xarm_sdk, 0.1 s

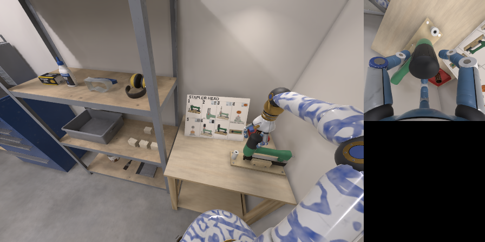R 554 -48 213, 0 0 -100, 96 29 0, 68, tips 0 -42 147, 37 21 147, -36 21 146. Head 18 42. Camera 20 177 733, 71 23 -67, 31 -95 0
arm.set_servo_cartesian([553.7, -48.0, 213.0, 180.0, 0.1, 107.0])
arm.set_gripper_position(404)
arm.move_thumb(0.0, -41.6, 146.6)
arm.move_index(36.6, 20.9, 146.7)
arm.move_middle(-36.1, 20.9, 146.2)
head.move(18.1, 42.0)

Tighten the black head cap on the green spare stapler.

arm.set_servo_cartesian([553.8, -48.0, 212.7, 180.0, 0.1, 134.0])
arm.set_gripper_position(405)
arm.move_index(36.5, 20.8, 146.8)
arm.move_middle(-36.3, 21.1, 146.2)
